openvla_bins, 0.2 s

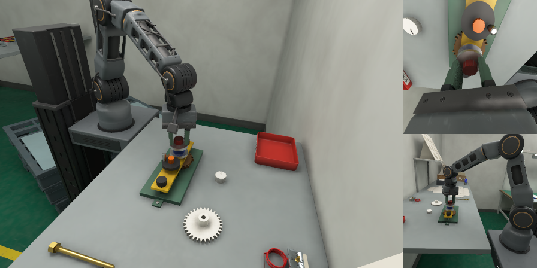R -69 14 678, -6 85 53, -99 2 -13, 34. Base. Camera 482, 5 -85 -53

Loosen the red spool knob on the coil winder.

128 129 128 124 199 172 92 128 128 128
